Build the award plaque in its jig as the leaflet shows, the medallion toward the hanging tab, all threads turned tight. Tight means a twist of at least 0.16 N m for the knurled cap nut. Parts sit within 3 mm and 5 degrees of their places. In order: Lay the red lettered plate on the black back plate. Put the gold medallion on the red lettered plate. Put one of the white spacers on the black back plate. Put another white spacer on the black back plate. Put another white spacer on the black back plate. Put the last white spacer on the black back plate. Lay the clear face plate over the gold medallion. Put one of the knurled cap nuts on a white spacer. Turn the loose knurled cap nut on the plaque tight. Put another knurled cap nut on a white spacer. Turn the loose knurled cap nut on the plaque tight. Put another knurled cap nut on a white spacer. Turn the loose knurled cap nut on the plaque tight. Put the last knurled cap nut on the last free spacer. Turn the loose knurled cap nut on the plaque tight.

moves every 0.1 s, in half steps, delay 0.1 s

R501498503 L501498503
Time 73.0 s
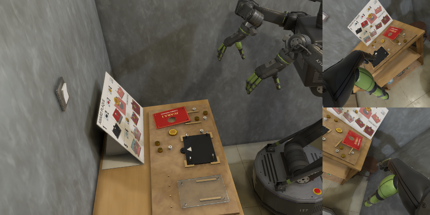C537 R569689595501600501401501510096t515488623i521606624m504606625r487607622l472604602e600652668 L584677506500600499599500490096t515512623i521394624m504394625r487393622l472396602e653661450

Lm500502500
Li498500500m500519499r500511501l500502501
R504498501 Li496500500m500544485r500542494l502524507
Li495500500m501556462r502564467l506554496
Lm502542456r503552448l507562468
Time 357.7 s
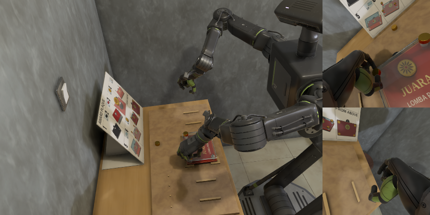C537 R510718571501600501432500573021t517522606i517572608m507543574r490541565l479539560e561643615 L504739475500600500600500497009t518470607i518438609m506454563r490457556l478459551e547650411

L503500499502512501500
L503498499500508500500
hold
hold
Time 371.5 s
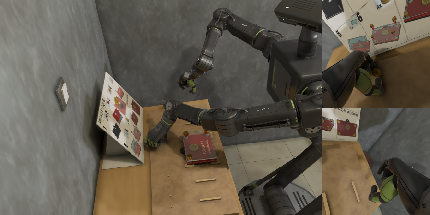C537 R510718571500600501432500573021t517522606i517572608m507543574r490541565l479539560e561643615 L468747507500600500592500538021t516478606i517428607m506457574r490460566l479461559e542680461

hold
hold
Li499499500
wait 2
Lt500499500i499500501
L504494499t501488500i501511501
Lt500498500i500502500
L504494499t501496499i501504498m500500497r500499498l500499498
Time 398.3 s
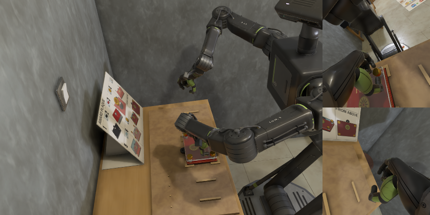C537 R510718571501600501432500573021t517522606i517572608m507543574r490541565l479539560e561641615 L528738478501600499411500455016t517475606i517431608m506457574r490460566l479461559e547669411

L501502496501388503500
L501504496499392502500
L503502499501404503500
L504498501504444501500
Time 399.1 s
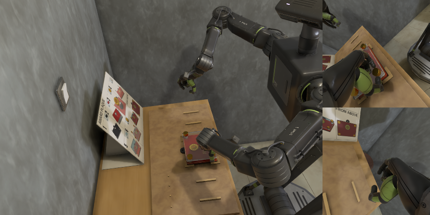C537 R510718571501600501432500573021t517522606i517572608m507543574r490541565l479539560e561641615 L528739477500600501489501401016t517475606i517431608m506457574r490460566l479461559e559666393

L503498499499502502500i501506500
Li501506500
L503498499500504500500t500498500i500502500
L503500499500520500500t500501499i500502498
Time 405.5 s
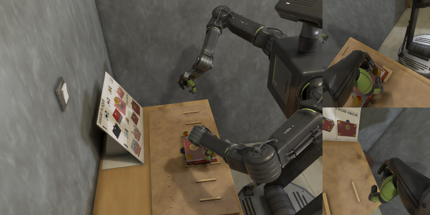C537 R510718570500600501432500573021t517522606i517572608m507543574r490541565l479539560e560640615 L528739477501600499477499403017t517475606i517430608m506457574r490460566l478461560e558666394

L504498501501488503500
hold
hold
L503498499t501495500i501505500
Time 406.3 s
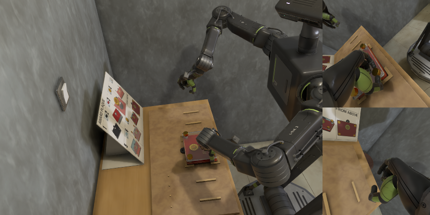C537 R510718570500600501432500573021t517522606i517572608m507543574r490541565l479539560e560640615 L528739477500600500488500401010t518471607i518435608m506457574r490460566l478461560e559665393

L502498501500532500500t499501499i500503499m500500499r500500499l500500499
L502500501499558502500t500498498i501504497m500500497r500500497l501500497
L503500499499588502500t500495498i501505497
L503498499500608500500t500495499i501506498m500500497r500500497
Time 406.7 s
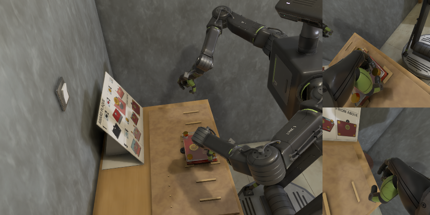C537 R510718571500600501432500573021t517522606i517572608m507543574r490541565l479539560e560640615 L528739477499600499456499410009t517471606i518436607m506457572r490460564l479461558e553668401

L502496501501616498500t500495499i501506499m500500497r500500497l501500498
L504498499500616500500m500500497l501500498
L504498499499616502500t500495498i501507498m500500497r500500497l500500498
L503498499499618502500m500500497r500500497l500500498
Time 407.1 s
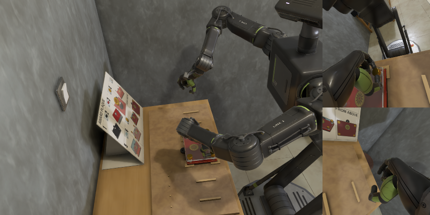C537 R510718571501600501432500573021t517522606i517572608m507543574r490541565l479539560e560640615 L528739478500600501403500475008t518470606i518437608m506457568r491460561l480461555e544669420

L503500497500618500500m500500497l500500498
L503500497499616502500m500500497r499499497l500499498
L503500497499616502500
L503500497499616502500m500499498l500499499e489468541
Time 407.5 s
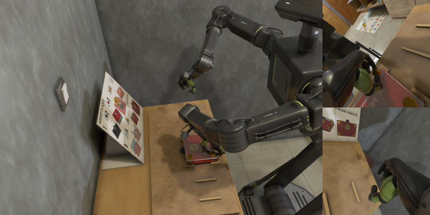C537 R510718571500600501432500573021t517522606i517572608m507543574r490541565l479539560e560640615 L529739478500600501419500559008t518470606i518437608m506457565r490460558l479460553e540666433

L501500496499618502500
L501500498499616502500m500499499r500499499l500499499
L501498498499616502500
L501500498502616501500
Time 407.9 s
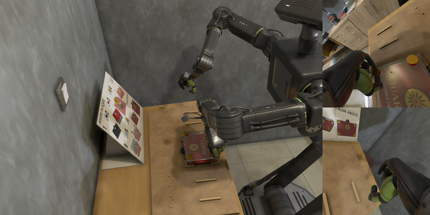C537 R510717571500600500432500573021t517522606i517572608m507543574r490541565l479539560e561641615 L529739478501600500494500600008t518470606i518437608m506456563r490459557l478459552e538659437

L499500497502616501500i501507496m500499499r500498499
L499500497502616501500e508468463
L499500497500614500500e512476443
L499500497500614500500
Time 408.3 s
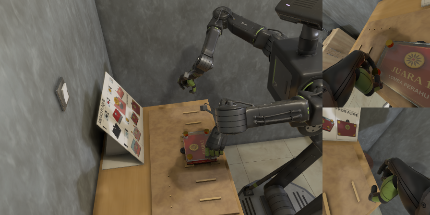C537 R510717571500600501432500573021t517522606i517572608m507543574r490541565l479539560e561641615 L529739477500600500573500568009t518469606i518437608m506455562r490457556l478459551e540651428

L499500497502616501500
L500498500503616499500e542488390
L500498500503614499500e552500384
L500500500502614501500e551488409
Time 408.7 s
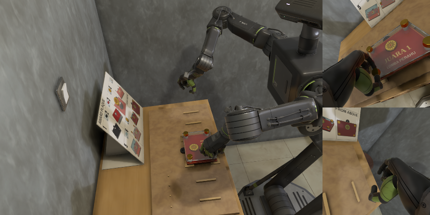C537 R510718571500600500432500573021t517522606i517572608m507543574r490541565l479539560e561641615 L528739477501600500599499487009t518470606i518437607m506455562r490457556l478459551e549647407

L501500498500608500500e545490433
L501498498502586501500e533496456
L500496500504544501500
hold
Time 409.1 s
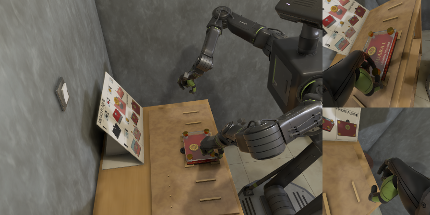C537 R510718571501600501432500573021t517522606i517572608m507543574r490541565l479539560e561641615 L528739477500600500567500426009t518470606i518437607m506455562r490457556l478459551e555645398

L501498498500500500500
hold
Lt500497499i501504499
L500498500500496500500t500499500i500501500e502512494
L502498501500488500500t500502500i500498500e504526489
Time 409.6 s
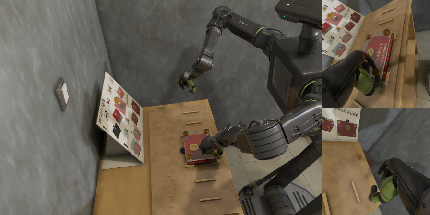C537 R510718571500600501432500573021t517522606i517572608m507543574r490541565l479539560e561641615 L528739477500600500566500425009t518470606i518437608m506455562r490457556l478459551e556646397

L502498501500468500500t499504501i499496500e509554480
L503496499500444500500t499505500i499496500
L505494497498418499500
L504492499498400499500i500498500m500501503r500502502l500501501
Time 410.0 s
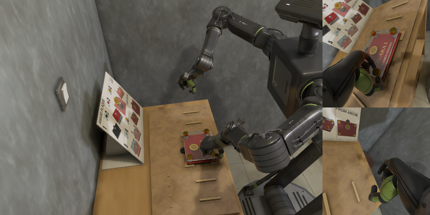C537 R510718570501600501432500573021t517522606i517572608m507543574r490541565l479539560e561641615 L528738477500600500587500450016t517474607i517433608m506455562r490457556l478459551e556658396

L504496501500394500500m500501506r500501504l501503503e454548571
L504500501499392502500r500502507l501502505
L504500501497392501500m500500506r500501506l500501503e455540595
L504500501498394499500m500500506r500500504l500500502e457508600
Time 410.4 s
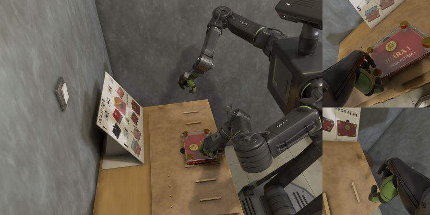C537 R510718571500600501432500573021t517522606i517572608m507543574r490541565l479539560e561641615 L529738477501600501596499527017t517475607i517431608m506456568r490459561l479461555e546668412

L504498501498394499500r500500502l500500502e460472605
L504496501496392499500m500501503r500500502e467458594
L504496501498394499500e479464577
L503498499498394499500r500500502l501500502e488478557
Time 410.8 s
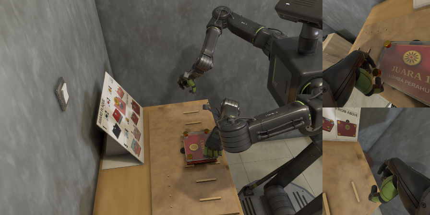C537 R510718571501600501432500573021t517522606i517572608m507543574r490541565l479539560e561641615 L529738477500600501547499588017t517475607i517431608m506456573r490459564l478461557e539662431

L501496498498394499500m500500501r500501501e494496538
L502498501498392499500e497498522
L502498501500392500500l500500501e499504510
L502498501500396500500
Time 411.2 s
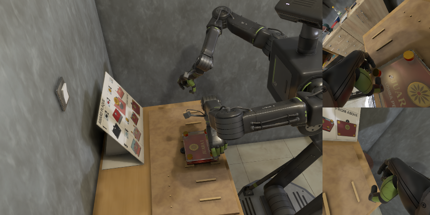C537 R510718571501600501432500573021t517522606i517572608m507543574r490541565l479539560e561641615 L529738478500600500469500595016t517475607i517431608m506457574r490460566l479461559e539661437

L501498498500396500500
L501500498500396500500
L499498497502394501500e508514456
L501498498502396501500
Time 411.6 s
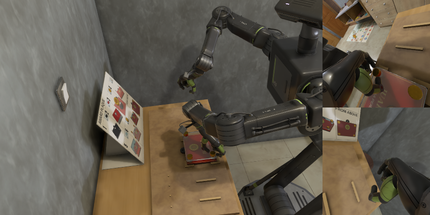C537 R510718571501600501432500573021t517522606i517572608m507543574r490541565l479539560e561641615 L529738478500600500410500543016t517475607i517431608m506457575r490460566l479461559e540665429

L501500498500396500500
L501502498500394500500e529522423
L501502498500394500500
L501502496500410500500
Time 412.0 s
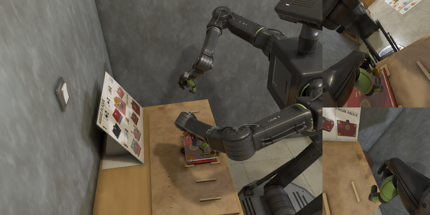C537 R510717571500600500432500573021t517522606i517572608m507543574r490541565l479539560e561641615 L528739478500600499407500465016t517475607i517431608m506457575r490460566l479461559e546669413

L501500498502454501500
hold
hold
hold
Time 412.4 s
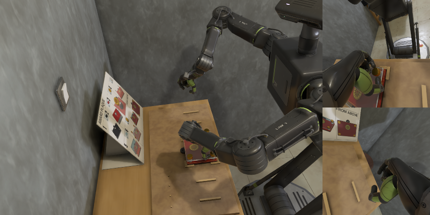C537 R510718571500600501432500573021t517522606i517572608m507543574r490541565l479539560e561641615 L528739478501600500422500438016t517475607i517431608m506457575r490460566l479461559e548669408

Lt500495500i500505500
L503500497499502502500
Li500505500
L503498499499504502500t500498500i500500499
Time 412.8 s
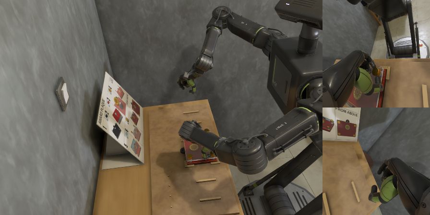C537 R510718571501600501432500573021t517522606i517572608m507543574r490541565l479539560e561641615 L528739478500600500421500439011t517472607i517435608m506457575r490460566l479461559e548669408

L503498499500514500500t500498500
L503498499500532500500t500503499i500501499
L502498501500554500500t500501499i501505499m500500499l500500499
L504498501500580500500t500498498i501507498m500500497r500500497l501500497
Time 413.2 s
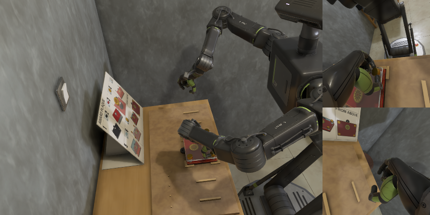C537 R510718571500600501432500573021t517522606i517572608m507543574r490541565l479539560e561641615 L528739478500600500411500453011t517471606i517434607m506457575r490460566l479461559e546669414

L504498499500594500500t500496498i501507498
L503498499500598500500t500496498m500500497r500500497
L503498499500600500500t500495499i501506498m500500497r500500497l501500497
L503498497499602502500m500500497
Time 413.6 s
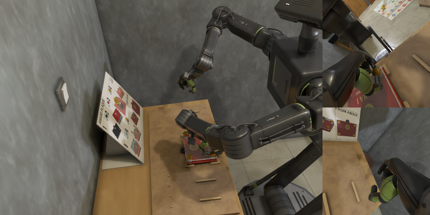C537 R510718571501600501432500573021t517522606i517572608m507543574r490541565l479539560e561641615 L529739478500600500402500522009t518470605i518437607m506457571r490460563l479461557e541668428

L503498497499600502500m500500497r500500497
L503500497500600500500m500500497r500500497l500500498
L501500496500600500500i501507497m500500497e493474527
L501500496500602500500
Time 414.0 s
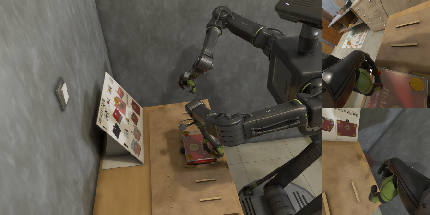C537 R510718571501600501432500573021t517522606i517572608m507543574r490541565l479539560e561641615 L529739478500600501445500583008t518470606i518437608m506456567r491461559l479461553e539663436

L501500496500602500500m500500497r500499498l500499499
L501500496500600500500
L501500498500600500500
L501500498500598500500m500499499r499499499l500499499
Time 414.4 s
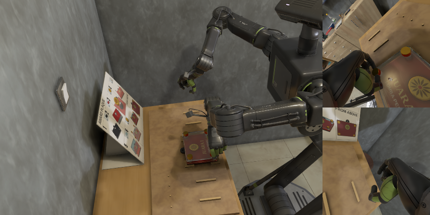C537 R510718571500600501432500573021t517522606i517572608m507543574r490541565l479539560e561641615 L529739477500600500519500598008t518470606i518437607m506456564r491460557l479460552e539657436

L501500498500584500500e504464482
L503500499500546500500
Lm500499499r500498499l500499499
Li501506498
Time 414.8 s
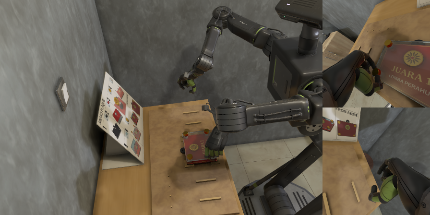C537 R510718571500600501432500573021t517522606i517572608m507543574r490541565l479539560e561641615 L529739477500600500563500578009t518470606i518437608m506456563r490459557l478459551e539652433

hold
hold
Li501507497
hold
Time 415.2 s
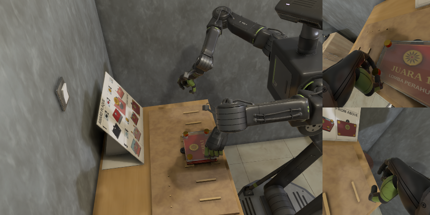C537 R510718571501600501432500573021t517522606i517572608m507543574r490541565l479539560e561641615 L529739477500600500563500578009t518470606i518437608m506455562r490457556l478458551e539652433

hold
hold
hold
hold
hold
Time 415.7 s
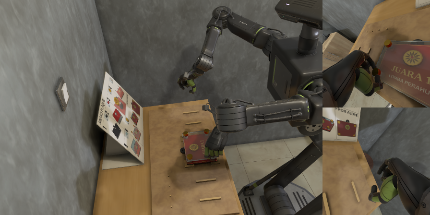C537 R510718571500600501432500573021t517522606i517572608m507543574r490541565l479539560e561641615 L529739477500600500563500578009t518470606i518437608m506455562r490457556l478458551e539652433

hold
hold
hold
hold
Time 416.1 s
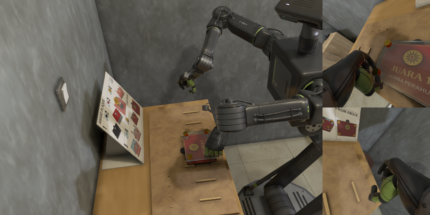C537 R510718571500600501432500573021t517522606i517572608m507543574r490541565l479539560e561641615 L529739477500600500563500578009t518470606i518437608m506455562r490457556l478458551e539652433

hold
hold
hold
hold
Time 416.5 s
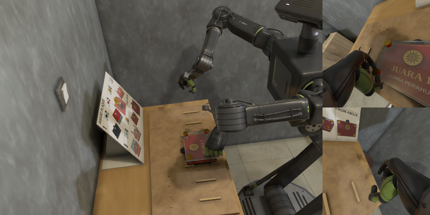C537 R510718571500600501432500573021t517522606i517572608m507543574r490541565l479539560e561641615 L529739477500600500563500578009t518470606i518437608m506455562r490457556l478458551e539652433

hold
hold
hold
Lt500490495i502512494m500501502r500500501l500500501
Lt501483492i504518490
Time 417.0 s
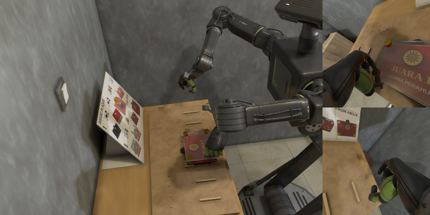C537 R510718571501600501432500573021t517522606i517572608m507543574r490541565l479539560e561641615 L529739477500600500563500578009t518470606i518437608m506455563r490457556l478458551e539652433

L503500499501508498500t501482491i504519489m500500501e501506490
L503500499501524498500t501481490i504520488r500499499e503510478
L501500498502532501500m500499499e505510472
L501500498502534501500l500500499
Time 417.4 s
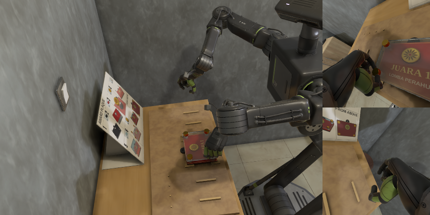C537 R510717571500600501432500573021t517522606i517572608m507543574r490541565l479539560e561641615 L529739477501600500573500568009t518470606i518437608m506455564r490457556l478458552e540653429

L501500498500534500500
L501500498500534500500
L501500498502534501500
L501500498502534501500
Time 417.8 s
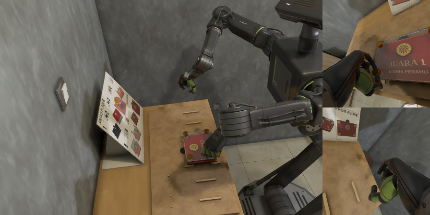C537 R510718571501600501432500573021t517522606i517572608m507543574r490541565l479539560e561641615 L529739477500600500588500547009t518470606i519437608m506455563r490457556l478458551e541650425

L500500500500534500500
L500500500500534500500
L500500500501534498500
L501500498501534498500
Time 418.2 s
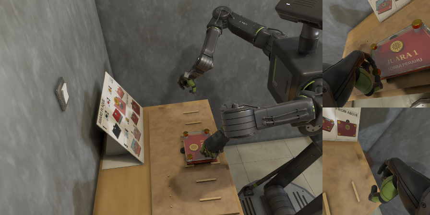C537 R510718571500600501432500573021t517522606i517572608m507543574r490541565l479539560e561641615 L529739477500600500597500523009t518470606i519437608m506455563r490457556l478458551e543647421

L502500501500536500500
L502500501500536500500e514508463
L502500501502534501500e517518453
L502500501503534499500e520520450
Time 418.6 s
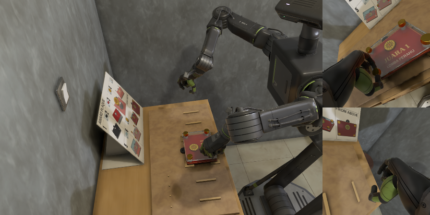C537 R510718571501600501432500573021t517522606i517572608m507543574r490541565l479539560e561641615 L528739477500600499600500497009t519470606i519437608m506455563r490457556l478458551e546648413

L502500501501526498500
L502500501500512500500
hold
hold
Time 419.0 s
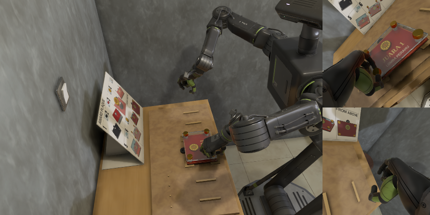C537 R510718570500600501432500573021t517522606i517572608m507543574r490541565l479539560e561641615 L528739476500600499599500486008t520470606i518437608m506455563r490457556l478458551e548649409

L502498501500500500500
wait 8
Lt498487494i502514493
Lt499497499i500504499
L503498499t500502500i500499500
Lt500504500i500496500
Lt499506500i500494500m500500501r500501501l500500501
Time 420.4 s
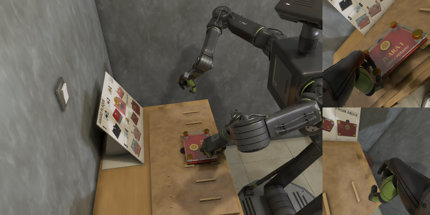C537 R510718571500600501432500573021t517522606i517572608m507543574r490541565l479539560e561641615 L528739477500600499599500485011t520472606i518435608m506455563r490457556l478458551e548649409

Lt498506500i500494499m500501505r500502504l501501504
Lt498502500i500497500m500500506r500501503l500501503
Lt498500500i499499500m500500506r500502506l501502505
Li499501500m500500505r500501504l500500503
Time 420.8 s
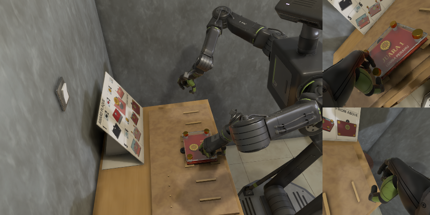C537 R510718571501600501432500573021t517522606i517572608m507543574r490541565l479539560e561641615 L528739476500600499599500485018t518476606i518430608m506455569r490458560l478460554e548649409

Lm500501504r500500504l500499503
Lm500501504r499500503l500500502
Lr500500502
Lr500500502l501502502
Lr500500502l501501502
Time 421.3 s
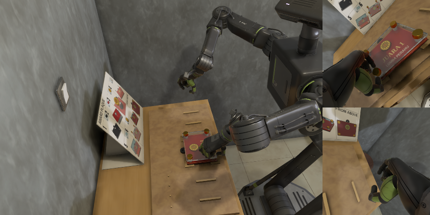C537 R510718571501600501432500573021t517522606i517572608m507543574r490541565l479539560e561641615 L528739476500600499599500486017t517475606i517431608m506456574r490459565l479461559e548649409

hold
L502490501t499507500i499492500r500501501
L502462501t498514509i498482513e511494478
L499436496t498517515i498481516e521478469
L498422474t499515515e535450457
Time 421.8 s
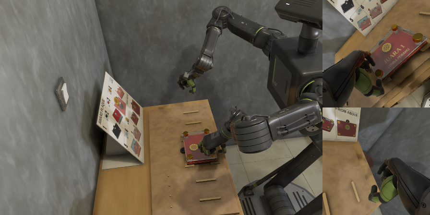C537 R510718571501600501432500573021t517522606i517572608m507543574r490541565l479539560e561641615 L528731476500600499599500486037t516487615i515414620m506456574r490460566l479461560e550646405

L491426449501502498500
L485450424e575480411
L481476403502500501500e589518401
L478486392e598532406
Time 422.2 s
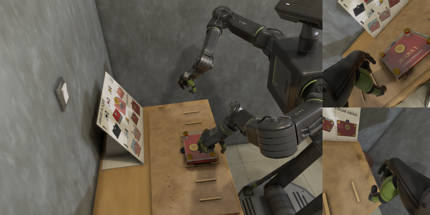C537 R510718571501600500432500573021t517522606i517572608m507543574r490541565l479539560e561641615 L525720461500600500599500485048t516496624i515411624m506456574r490460566l479461560e566641388

L476486391e599530421
L477488396e594530438
L477488396e589526451
L479486403
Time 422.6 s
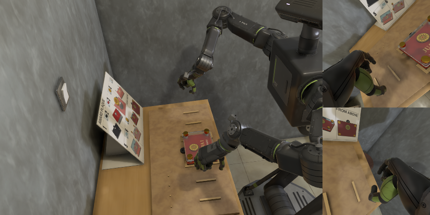C537 R510718570500600501432500573021t517522606i517572608m507543574r490541565l479539560e561641615 L520718437500600500599500485048t516496623i515411624m506456574r490460566l479461560e587648373

L480488412
L486490428
L489492448
L496494473e514510496
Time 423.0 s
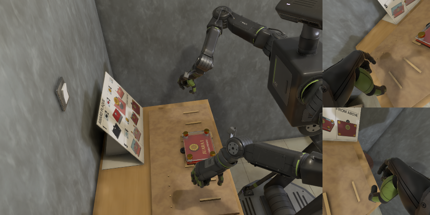C537 R510717570500600501432500573021t517522606i517572608m507543574r490541565l479539560e561641615 L516716421500600500599500485048t516496623i515411624m506456574r490460566l479461560e598650369

Le505510497
hold
hold
hold
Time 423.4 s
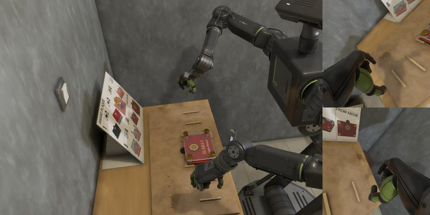C537 R510718570500600501432500573021t517522606i517572608m507543574r490541565l479539560e561641615 L516716420500600500599500485048t516496623i515411624m506456574r490460566l479461560e598651369

hold
hold
L501496503
hold
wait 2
